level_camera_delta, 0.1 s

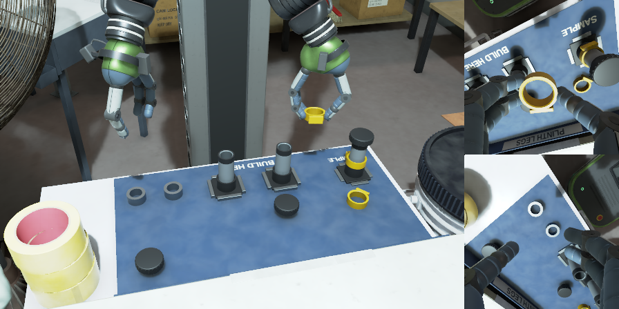R -176 466 682, 0 100 0, 34 0 94, 52, tips 0 -35 146, 12 34 147, -12 34 147. L 171 506 768, -3 99 -13, 96 -1 -29, 32, tips 0 22 144, 12 -27 146, -12 -26 147. Base. Camera 663, 0 63 78, 100 0 0

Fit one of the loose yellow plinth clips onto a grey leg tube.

R500500500500500500501t500500500i500500500m500500500 L494502496496465507485t500466482i500532487m500531487 B500500500
